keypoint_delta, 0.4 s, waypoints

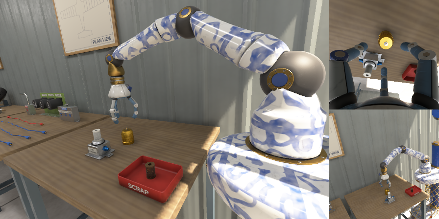R -204 193 673, 0 100 -1, 69 -1 -72, 84, tips 0 -50 147, 43 25 147, -43 25 147. Base. Camera 1171, -2 25 97, 100 8 0

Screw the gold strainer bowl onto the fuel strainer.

R507525506494501500507500501t500500500i500500500m500500500 B500500500
